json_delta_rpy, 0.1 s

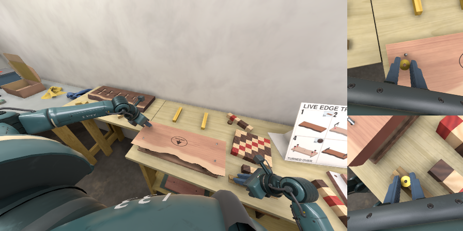R 403 -161 25, 30 45 -84, 82 -57 -1, 21. L 474 338 115, 46 -17 -87, -35 -94 -1, 22. Base. Camera 107 32 575, 70 28 -66, 38 -93 0

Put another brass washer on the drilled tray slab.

{"right": {"position": {"x": 0.0, "y": 0.3, "z": 8.8}, "grip": 0.18}, "left": {"grip": 0.18}}
